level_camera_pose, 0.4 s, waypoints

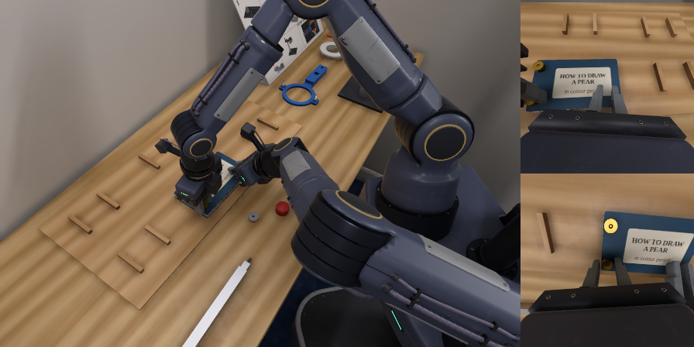R -101 691 472, 0 100 1, 42 -1 91, 27. L -29 691 582, -53 70 47, 66 0 75, 15. Base. Camera 731, 3 77 63, 100 -4 0
R475673368500600501542499591027 L493673395447570547566500575015 B500500500

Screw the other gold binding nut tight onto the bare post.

R475673368500600500477500597000 L493673395447571547567500574015
